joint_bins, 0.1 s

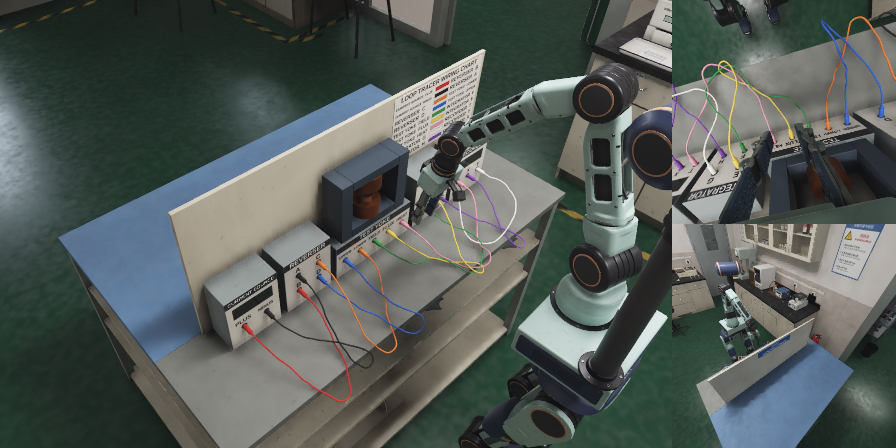R joints 17 17 21 120 -13 33 16, 488 12 1035, 21 -1 -98, 4 100 0, 40. Torso joints 422. Base. Camera -149 966 2096, 51 -50 -70, -70 -72 0

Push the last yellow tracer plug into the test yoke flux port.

131 119 130 131 134 132 123 74 128 128 128 128
